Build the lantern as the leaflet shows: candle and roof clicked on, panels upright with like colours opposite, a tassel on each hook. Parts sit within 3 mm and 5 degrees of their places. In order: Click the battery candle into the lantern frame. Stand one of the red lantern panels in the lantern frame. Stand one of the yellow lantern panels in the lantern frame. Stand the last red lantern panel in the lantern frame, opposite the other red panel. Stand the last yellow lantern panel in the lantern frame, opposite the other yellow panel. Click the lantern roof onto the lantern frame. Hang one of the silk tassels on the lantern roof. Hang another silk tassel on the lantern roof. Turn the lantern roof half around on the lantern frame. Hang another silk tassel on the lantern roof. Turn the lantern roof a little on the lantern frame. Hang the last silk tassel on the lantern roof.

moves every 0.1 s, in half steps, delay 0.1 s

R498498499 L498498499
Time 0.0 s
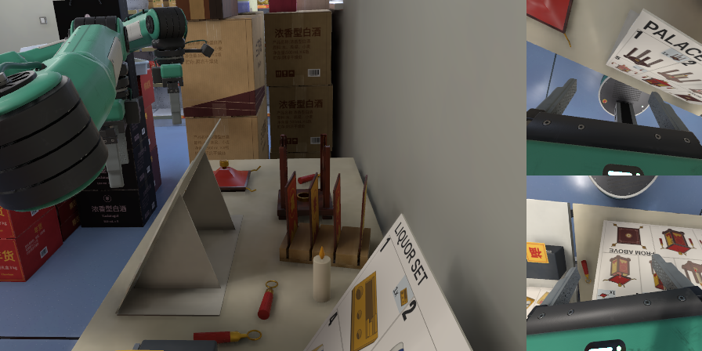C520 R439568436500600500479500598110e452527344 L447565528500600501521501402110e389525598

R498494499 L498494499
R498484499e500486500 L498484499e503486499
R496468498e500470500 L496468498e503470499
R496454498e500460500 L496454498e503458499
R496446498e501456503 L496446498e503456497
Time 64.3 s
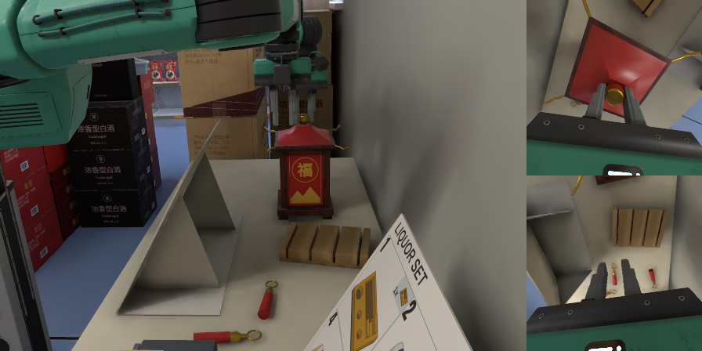C520 R511561484500600500600500496022e495501392 L526573537500600500403500478027e461514603

L497514501
L497498501
L497486501
L497478501
L496476500
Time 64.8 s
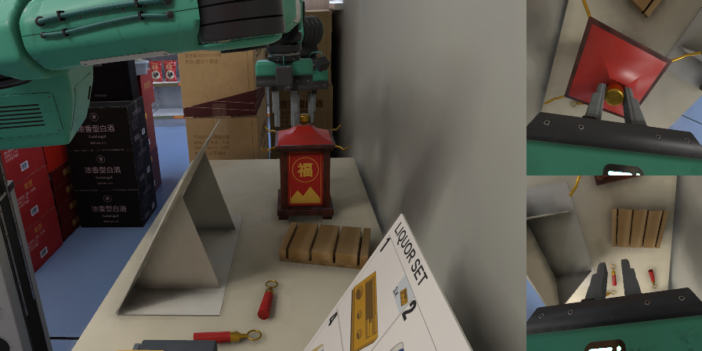C520 R512562484500600500600500496022e495501392 L526573538499600501403499478027e461514603

hold
hold
hold
hold
hold
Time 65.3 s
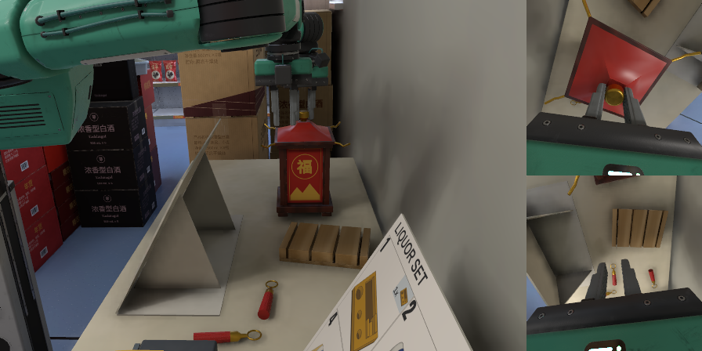C520 R512562484500600500600500496022e495501392 L526571538499600501403499477027e461513603

hold
hold
R492524479496502500500 L496486500500504500500
R488552453488502501500 L494482499500508500500
R482576431482504501500 L490484498500516500500e500492500
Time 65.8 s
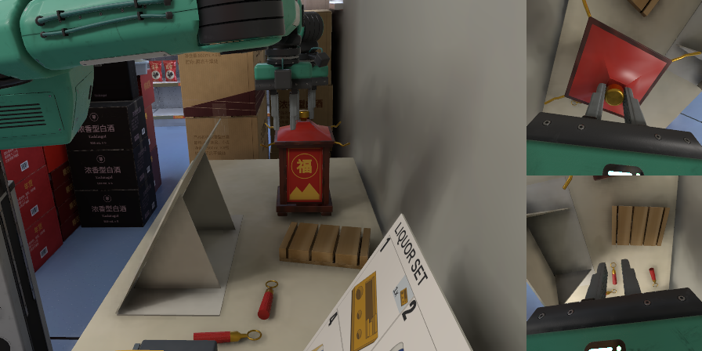C520 R511565481500600497600500495022e495502391 L526571538499600501402499479027e461513603

R480588417476506500508 L486484496501524498500e499492502
R479596412471506502500 L479488497501532498500e498498504
R479598412468506503507 L476490496500540500500e499496502
R479596414468506503500 L473494497499546502500e498498504
R478596412469506502505 L471492496500550500500e497502507
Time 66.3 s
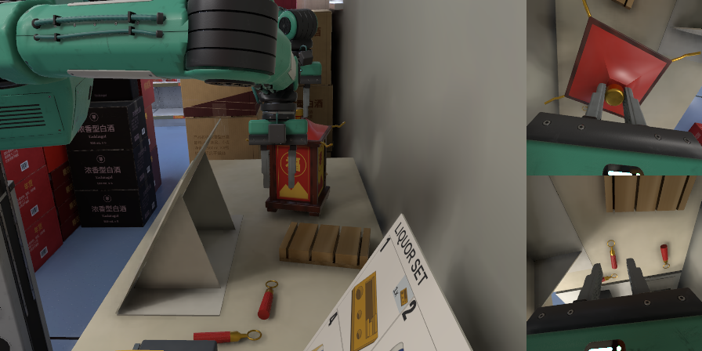C520 R507590460497596473600500490037e493510386 L522569537499600501400498508027e460511605

R478594412471506502500 L472492494501548498500e494500508
R477594413472506503500e499528497 L474492495500544500500e496500505
R479584423477506503500e497540501 L480492496500536500500e497500503
R484568436481504503500e496538498 L484492497498528499500e498500504
R488548458487502501500e498530504 L486494498500518500500e497500501
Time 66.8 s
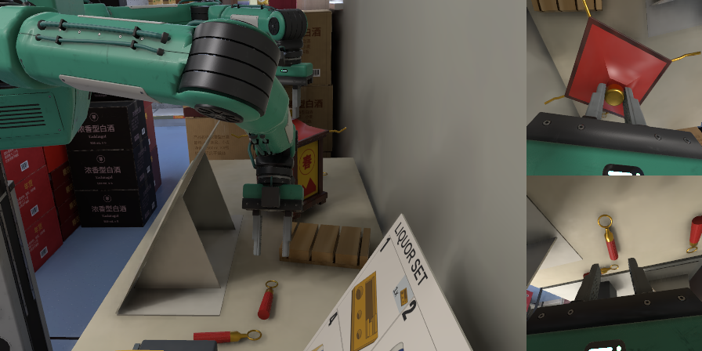C520 R502615438492587451599500485042e492519384 L516569536500600502411499546027e459511607

R494522478 L489492500500510500500e500498500
R494506493498500499500 L494498499e503504497
L496504500500502500500e503508497
R497498501 L497504501e503504497
L497504501e501504498
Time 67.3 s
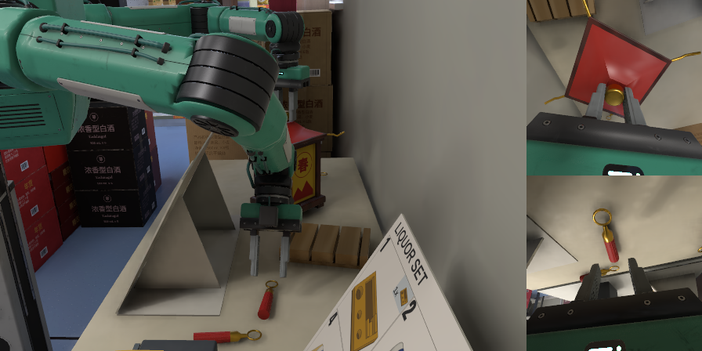C520 R501620433492585447599500484042e491523384 L515571535499600502415499553027e458512608

L498500499e503502497
L496500498e502502496
hold
hold
hold
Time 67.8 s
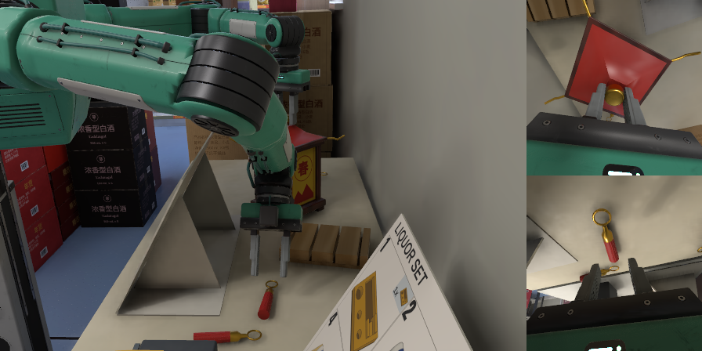C520 R501620433492585448599500484042e491523384 L515573535499600501415499553027e458513608

L497492501
hold
hold
hold
R497498501
hold
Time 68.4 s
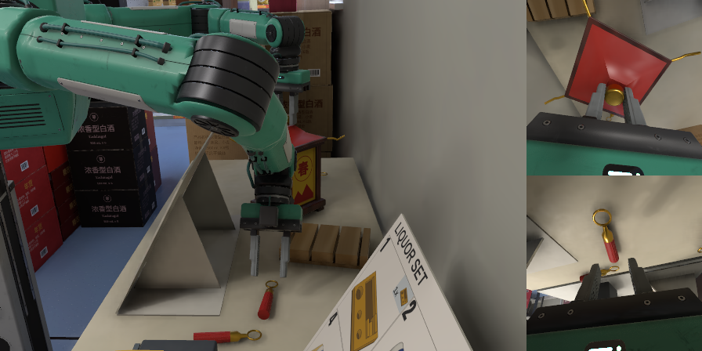C520 R501620433492585448599500484042e491523384 L515573535499600502415499553027e458513607

hold
R497498501
hold
R495508502
R492526503
R492542503
R495548502
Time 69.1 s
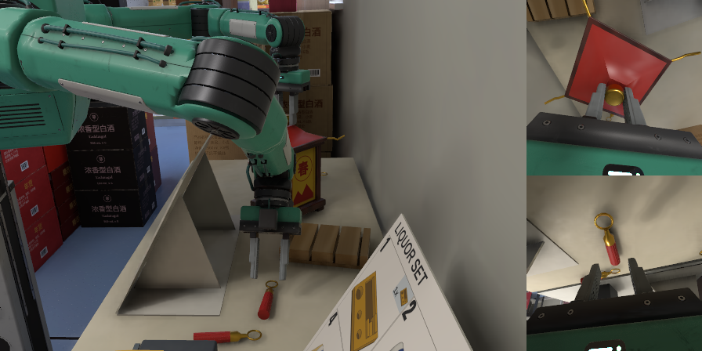C520 R500622434492585448599500484042e492525385 L515573535499600502415499553027e458513607

R496542500
R498528499500498500500
R497514501
R497504501500500500500
hold
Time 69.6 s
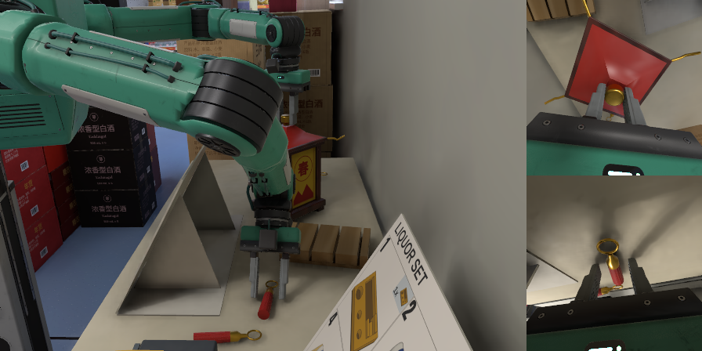C520 R500632434492585447599500485042e492531388 L515573535499600502415499553027e458513607

hold
R498498499500500500460
R498498499500500500460
R496498500500500500460
R496498500500500500479
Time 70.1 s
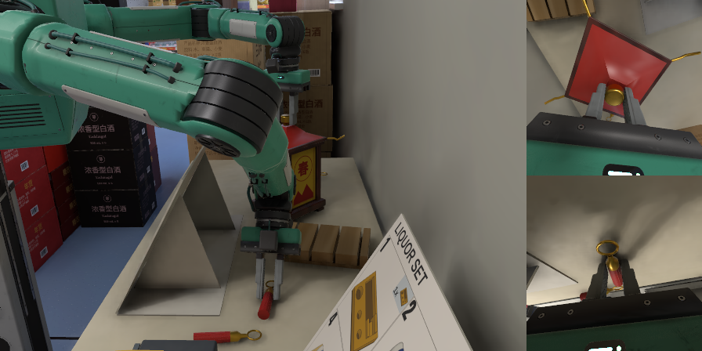C520 R500632434491585447599501484017e492531388 L515573535499600502415499553027e458513607

hold
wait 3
R497472501501500498500
R499446506505500498500
R506432531526498496500
R514434558551496494500
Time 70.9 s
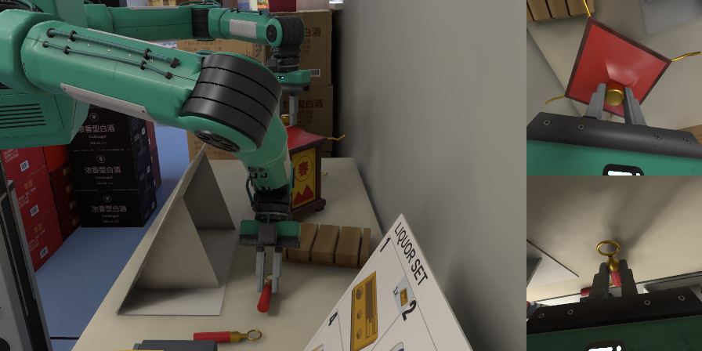C520 R500627435492586449599500485016e491528386 L515573535499600502415498553027e458513607

R518438578568494490500
R521444586572494490500
R522446590574494491500e458494436
R522448590576494492500e459504445 L497492501
R522448590578492492500e460512452
